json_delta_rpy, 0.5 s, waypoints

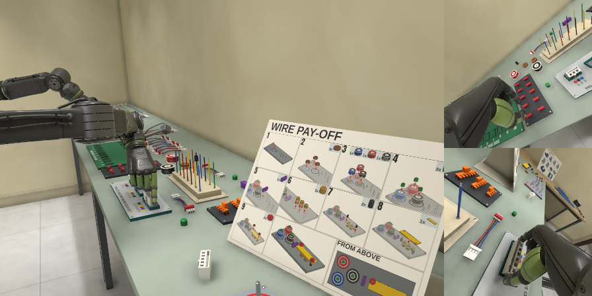R 495 -2 40, 0 -2 -100, -2 -100 2, 56, tips 14 -2 124, 15 92 127, 6 45 63, -10 43 56, -22 42 51. L 421 387 170, 2 0 -100, -100 -1 -2, 6, tips 15 -32 124, 16 -61 125, 6 -44 74, -10 -40 66, -22 -39 60. Base. Camera 266 -1018 424, 40 88 -24, 90 -42 -5

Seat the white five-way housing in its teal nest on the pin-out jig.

{"right": {"position": {"x": -1.2, "y": 0.6, "z": 31.3}, "grip": 0.65, "thumb": {"thumb_x": 0.0, "thumb_y": -5.0, "thumb_z": 0.0}, "index": {"index_x": 0.0, "index_y": 4.2, "index_z": -1.0}, "middle": {"middle_x": 0.0, "middle_y": -1.0, "middle_z": 6.0}, "ring": {"ring_x": 1.0, "ring_y": -4.0, "ring_z": 4.0}, "little": {"little_x": 1.0, "little_y": -2.0, "little_z": 5.0}}, "left": {"position": {"x": 0.1, "y": 0.0, "z": 0.0}, "rotation": {"roll": -0.2, "pitch": 0.0, "yaw": -0.2}, "thumb": {"thumb_x": 0.2, "thumb_y": 0.2, "thumb_z": 0.5}, "index": {"index_x": -0.3, "index_y": -0.2, "index_z": 0.2}, "middle": {"middle_x": -0.1, "middle_y": 0.2, "middle_z": -0.9}, "ring": {"ring_x": 0.0, "ring_y": -0.1, "ring_z": 0.3}, "little": {"little_x": 0.5, "little_y": -0.3, "little_z": -0.8}}, "base": {"forward": -0.1, "left": 0.2, "turn_left": 0.0}}
